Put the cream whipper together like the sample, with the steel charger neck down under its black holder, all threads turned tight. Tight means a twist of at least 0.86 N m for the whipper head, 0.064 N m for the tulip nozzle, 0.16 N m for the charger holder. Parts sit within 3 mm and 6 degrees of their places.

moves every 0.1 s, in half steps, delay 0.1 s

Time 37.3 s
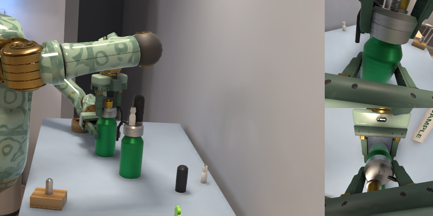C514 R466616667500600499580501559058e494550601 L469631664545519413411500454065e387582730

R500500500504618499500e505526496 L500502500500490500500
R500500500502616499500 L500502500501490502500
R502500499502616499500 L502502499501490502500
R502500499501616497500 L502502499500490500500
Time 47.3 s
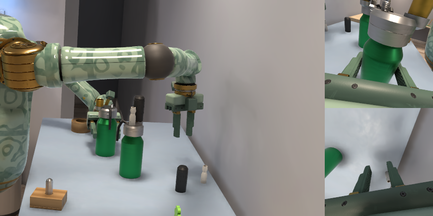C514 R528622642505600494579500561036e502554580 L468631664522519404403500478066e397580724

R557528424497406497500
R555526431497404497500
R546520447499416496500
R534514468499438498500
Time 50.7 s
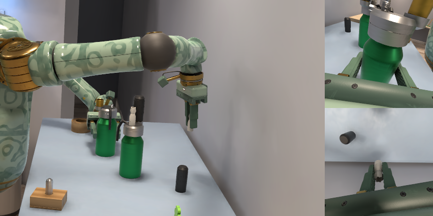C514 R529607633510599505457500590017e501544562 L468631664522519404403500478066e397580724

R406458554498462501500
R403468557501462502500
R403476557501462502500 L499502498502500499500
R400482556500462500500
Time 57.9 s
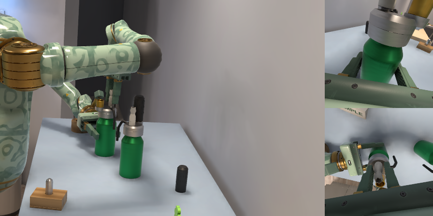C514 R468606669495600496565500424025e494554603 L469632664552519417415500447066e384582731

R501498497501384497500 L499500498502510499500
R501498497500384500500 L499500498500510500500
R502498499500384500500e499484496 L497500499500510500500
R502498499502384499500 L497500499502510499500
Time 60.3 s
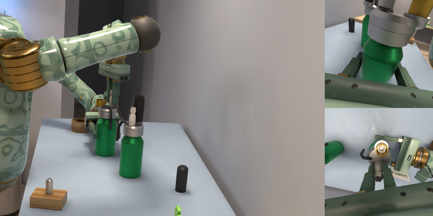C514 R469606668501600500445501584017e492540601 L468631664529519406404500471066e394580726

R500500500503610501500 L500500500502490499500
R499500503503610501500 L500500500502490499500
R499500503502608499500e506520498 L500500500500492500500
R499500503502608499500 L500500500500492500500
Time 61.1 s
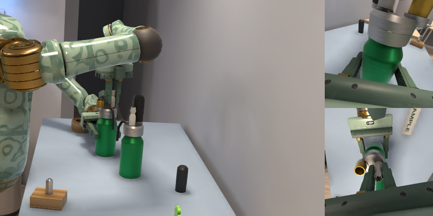C514 R469606669500600499589500546017e493547601 L469632664543519411410500457066e388580729

R501500502502608499500 L499500496500492500500
R501500502502610499500 L499500496500490500500
R499500503502610499500e503530503 L497500497502490499500
R501500502502610499500 L497500497500492500500
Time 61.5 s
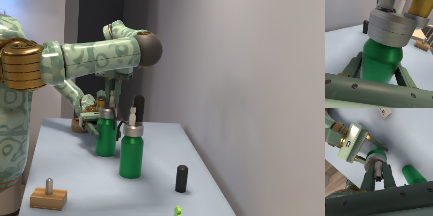C514 R469606669500600499597500475017e494551601 L470632664548519414413500451066e385582731

R501500502504608499500 L497500497500492500500
R501500502501608497500 L497500499502492499500
R501500502502608499500 L497500499502492499500
R501500502502608499500 L497500499500490500500
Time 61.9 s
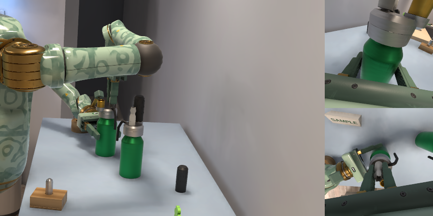C514 R468606669500600499536499407017e494556602 L470632664555519419417500444066e382583732

R503500501502608499500 L497500499500490500500
R501500502502610499500 L497500499500492500500
R501502502502610499500 L498500501501490497500
R501502502502610499500e496532506 L496500501501490497500
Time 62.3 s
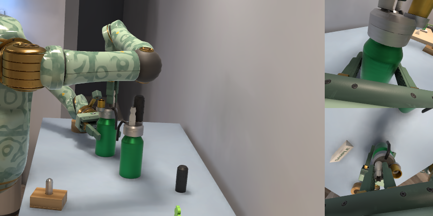C514 R468606669500600500455500411017e494561603 L470632664561519423421499438066e379585732

R501502502502610499500 L496500501500490500500
R503502501502600499500 L498500501500492500500
R503502501502562499500
L496500501502498499500
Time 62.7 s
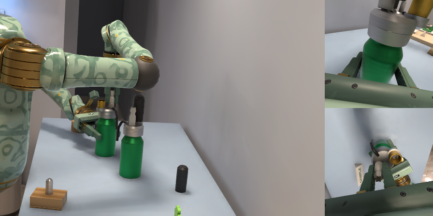C514 R468606669500600500404500471017e493567604 L470632664566519428426500432066e376588732

hold
hold
R503502501499500498510
R503502501499500498508
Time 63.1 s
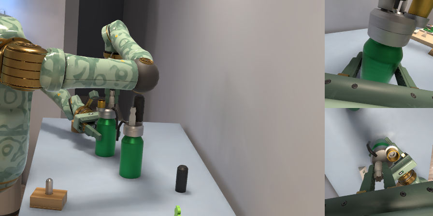C514 R468606669500600500402500481017e493568604 L470632664567519428427500432066e376588732

R498500501
R497498499502498499500
R497498499502490499500
R499498498500450500500 L499500498500506500500
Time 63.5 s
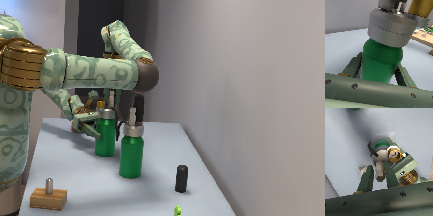C514 R468606670500600500402500481025e493568604 L470632665567519428427500432066e375589732

R499498498498406501500 L497500499500510500500
R502498499499386498500 L497500499500510500500
R502498499499384498500e503476497 L499500498500510500500
R499498498498382501500 L499500498500510500500
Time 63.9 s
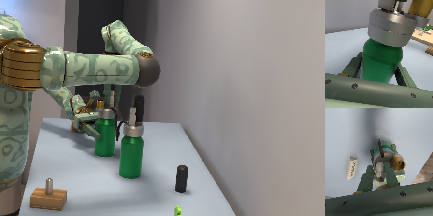C514 R469606670501600500430500429025e494563603 L470632664563519425423500436066e377587732

R499498498498384501500 L499500498502510499500
R499498498500384500500 L499500498502510499500
R499498498500382500500 L499500498502510499500
R500498500500384500500 L497500499502510499500
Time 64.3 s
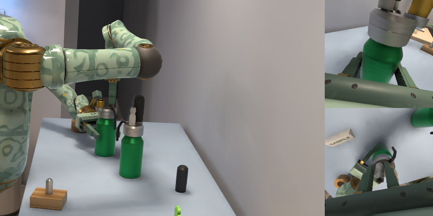C514 R469606669500600499501499400025e494557602 L469632664558519420419500441066e381584732

R500500500500384500500 L497500499500512500500e522484495
R499500498499384498500 L497500499501512502500
R501498497499384498500 L499500498502510499500
R499498498500384500500e499482496 L499500498502510499500
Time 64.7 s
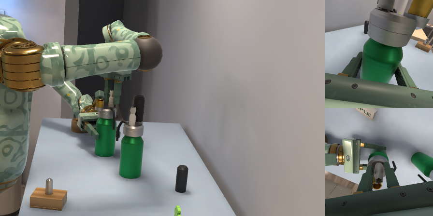C514 R469606669501600500586499448025e494552601 L469632664550519415414500449066e385581731

R499498498500384500500 L499500498500510500500
R501498497498384501500 L497500499500510500500
R499498498497384499500 L497500499502510499500
R499500498499384498500 L497500499502510499500
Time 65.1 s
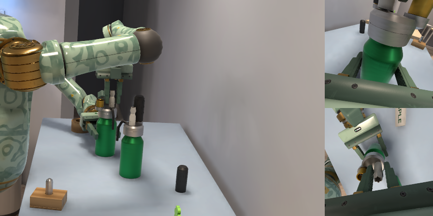C514 R469606669500600500594500535025e493547601 L469632664543519412410500456066e388580730

R499498498500382500500e499492498 L497500499500510500500
R499498498498384501500 L497500499502510499500
R500498500498384501500 L499500498502510499500
R500498500500384500500 L497500499500510500500
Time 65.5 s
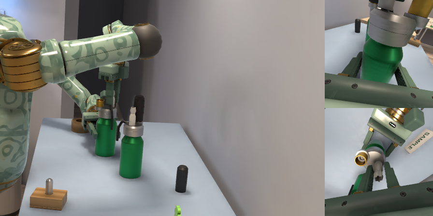C514 R469606669500600500532500595025e493544601 L468632664536519409407500463066e391580728

R499500498500384500500 L497500499500510500500
R499500496499382498500 L497500499502510499500
R499500498499382498500 L499500498502510499500
R499498498497384499500 L499500498500512500500
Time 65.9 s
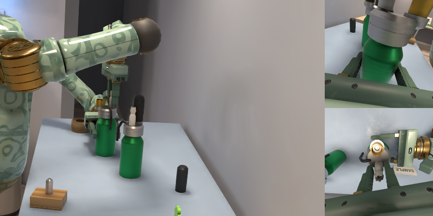C514 R469606668500600500445500584025e492541600 L468631664529519406404500471066e394580726

R499498498497392499487 L497500499500510500500
R499500498500434500500
R500500500500478500500 L499500498502502499500
hold
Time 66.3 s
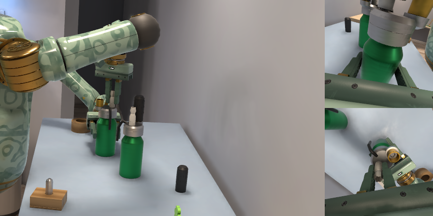C514 R469606668500600500404501528017e491538600 L468631664523519404403500477066e397580724

R500500500500508500500
R500500500500548500500 L499500498502496499500
R500500500502590499500 L501500497502492499500
R500500500502608499500 L502500499502490499500
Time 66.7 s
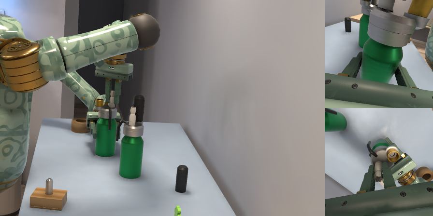C514 R469606668500600500408500539017e491538601 L468631664523519405403500476066e396580725

R501500502503610501500e506520500 L500500500500490500500
R501500502503610501500 L500500500500490500500
R501500502502610499500 L500500500500490500500
R501500502502610499500 L500500500500490500500
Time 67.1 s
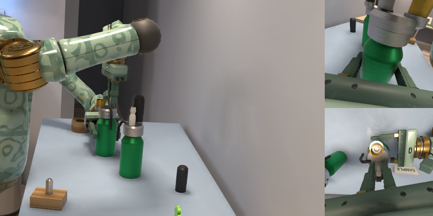C514 R469606668500600500458501591017e492542601 L468632664530519406405500470066e393580727

R499500503503610501500 L499500498500490500500
R501500502502610499500 L499500498500492500500
R498500501502610499500 L499500498500492500500
R499500503504612499500 L497500499500490500500
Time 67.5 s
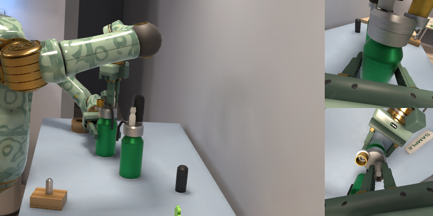C514 R469606669500600499549501587017e493544601 L469632664537519409407500462066e390580728

R499500503502612499500 L497500499500490500500e489498506
R501500502502610499500e504524501 L499500498500490500500
R500502500504610499500 L499500498500490500500
R500502500504610499500 L499500498500492500500
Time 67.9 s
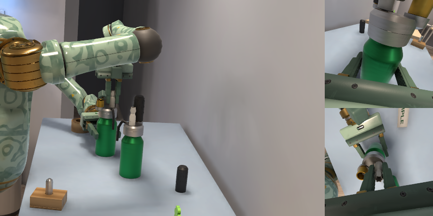C514 R469606669500600499598500520017e493548601 L469632664544519412411500455066e388580730

R501502502502610499500 L497500499500492500500
R501502502502610499500 L499500498500490500500
R501502502502610499500 L499500498500490500500
R501502502502610499500 L497500499500490500500
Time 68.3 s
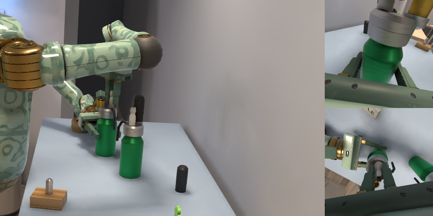C514 R469606669500600499580499440017e494552601 L470632664550519416414500449066e385582731

R501502502502610499500 L497500499500490500500
R501502502502612499500 L497500499500492500500
R501502502502612499500e501534502 L497500499500492500500
R501502502502610499500 L497500499500490500500
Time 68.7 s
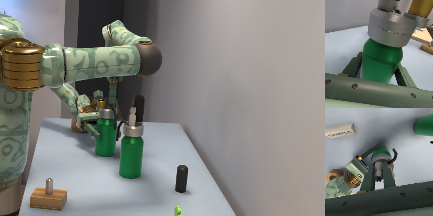C514 R468606669500600499507499400017e494557602 L470632664556519420418500443066e382583732

R501502502502610499500 L497500499500490500500
R499502503502610499500 L496500499500490500500
R501502502502608499500 L496500501500490500500
R501502502502596499500 L497500499500492500500
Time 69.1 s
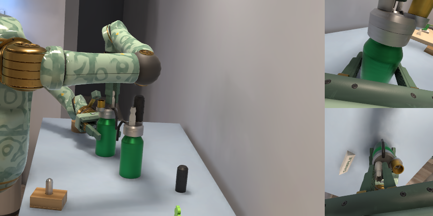C514 R468606669500600499437499422017e494563603 L470632664562519424422500437066e378586732

R501502502502580499500 L497500499500494500500
R501502502502560499500 L497500499500494500500
R501502502501540497500
R501502502501520497500
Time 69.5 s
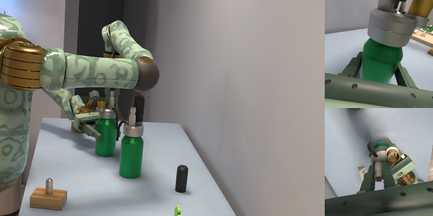C514 R468606669500600499401499483017e493567604 L470632665566519428426500432066e376588732

hold
R501502502502502499500
hold
R501502502502500499510 L497502499502498499538
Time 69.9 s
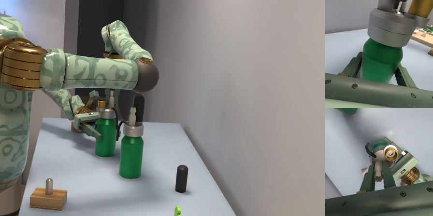C514 R468606669500600499400500492017e493568604 L470632665566519428426500432066e376588732

R500502500502500499508
L497500499
L498498501500500500500
R500494500500496500500 L497498503
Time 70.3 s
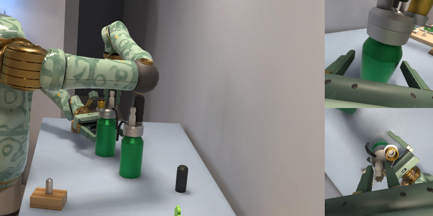C514 R468607670500600500400500492027e493568604 L470632664567519428427500432104e375589732

R500474500500478500500 L486498515
R497450499499456498500 L471500528
R497434499499428498500 L454500547
R497432499500410500500e498438501 L444496560e446472522
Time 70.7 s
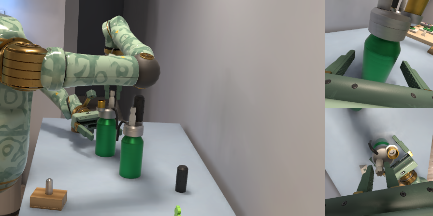C514 R469601670501600500403501475025e493563604 L467632668567519428427500432104e372587734

R498448501498422501500 L442486561e444462523
R500470500498444501500 L448472553
R499486498500470500500 L461438542
L471406533
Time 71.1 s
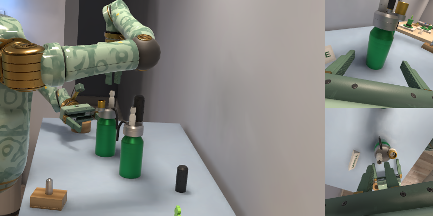C514 R468590670500600500432500427025e493552604 L455629681567519428427501432104e359580739

R499498498 L467400534
R500498500500500500500 L457410543e438432504
L444440560e432448497
L435470570
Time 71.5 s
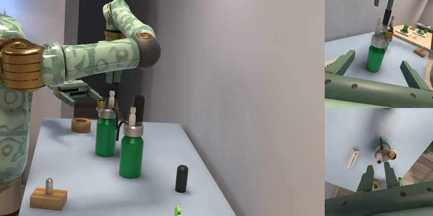C514 R468589670500600500435500424025e493551604 L447609690567519428427500432104e346565741

L443478559
L463476540
L483484518
hold
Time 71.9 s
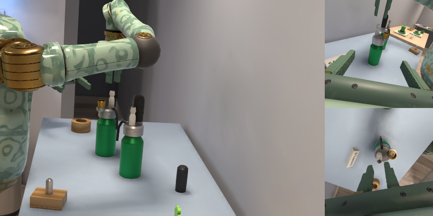C514 R468589670500600500435500424025e493551604 L435603702567519428427500432104e332561738

L500498500
hold
hold
B495497496
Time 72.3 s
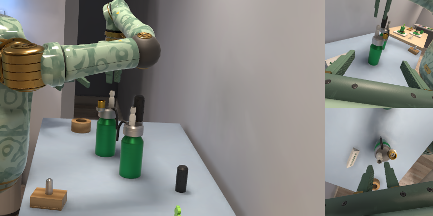C514 R468589670500600500435500424025e493551604 L434602703567519428427500432104e332561738

B486491489
B477484482
B469479475
B461475469
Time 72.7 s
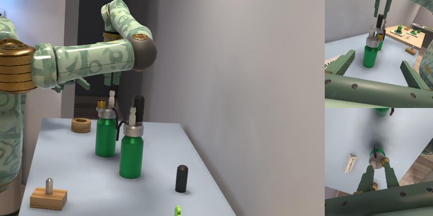C514 R468589661500600499433500426025e490551594 L435602695565519426425500434104e334561733

B456472466
B454470464
B454470463
B454470464
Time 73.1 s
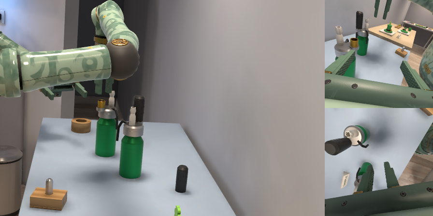C514 R465589630500600500426500433025e481551561 L436602667557519420418500442104e339561716

B458472467
B464476472
B471481477
B480487484
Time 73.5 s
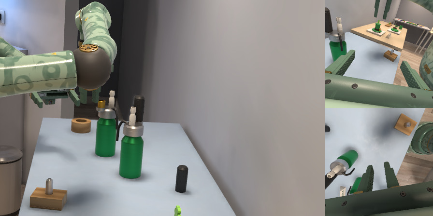C514 R458589596500600500419500442025e468551530 L433602637547519414412501452104e343561698

B490493491
hold
hold
hold
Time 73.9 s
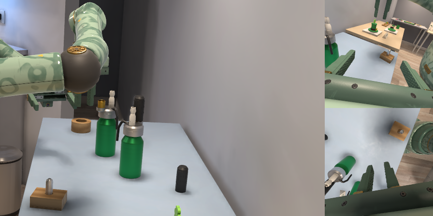C514 R457589590500600500417500444025e463551520 L433602631545519413411500454104e344561693

hold
hold
hold
hold
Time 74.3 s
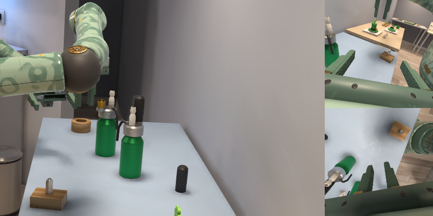C514 R457589590500600500417500444025e463551521 L433602631545519413411500454104e344561693

R491520484500486500511
R481542466500468500500
R474562452500450500500
R469576445500434500500
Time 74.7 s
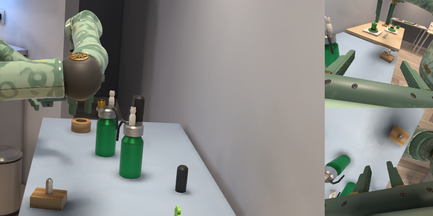C514 R454596586500600500428500431036e464554517 L433602632545519413411500454104e344561693

R465582440500426500500
R465582438498424501500
R465582440498424501500
R467576445500428500500
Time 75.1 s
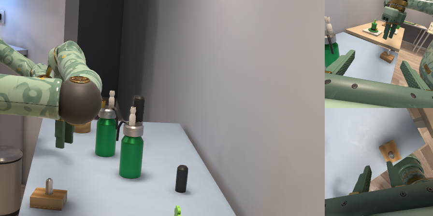C514 R447614573500600500477500403036e466564504 L433602632545519413411500454104e344561693

R473558456500444500500
R482538470498462501500
R491520486498480501500
hold
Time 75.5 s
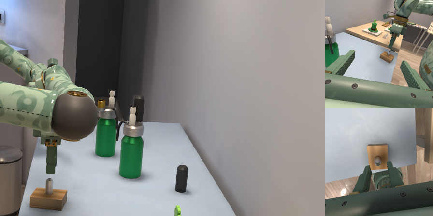C514 R442625564500600500513500401036e465569496 L433602632545519413411500454104e344561693

hold
hold
hold
R495516504
R490534509502500499500
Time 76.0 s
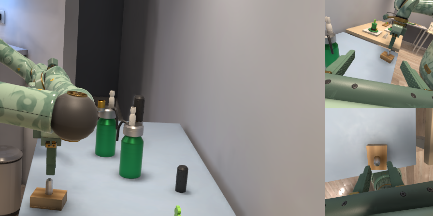C514 R442626564500600500516500401036e465569496 L433602632545519413411500454104e344561693

R494546508
R498552501
R499544498
R499528498
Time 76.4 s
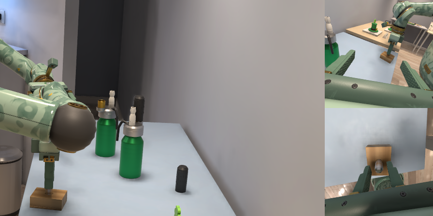C514 R441637565500600500516500401036e465575497 L433602632545519413411500454104e344561693

R498512501
hold
hold
R499500498500500500476
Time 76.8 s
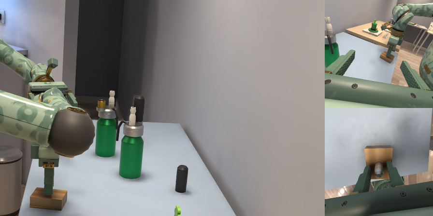C514 R441640565500600500516500401036e464577497 L433602632545519413411500454104e344561693

hold
hold
hold
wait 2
R500472500 L500484500
